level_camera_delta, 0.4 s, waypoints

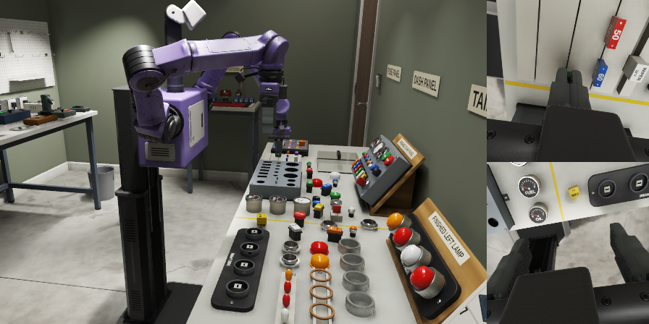R 75 217 1075, 0 100 0, -17 0 -99, 94. L 162 464 1674, 0 100 0, 99 0 -16, 4. Base. Camera 520, 0 29 96, 100 -1 0

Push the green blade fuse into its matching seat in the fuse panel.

R500500501500500500500 L534479645500500500496 B500500500
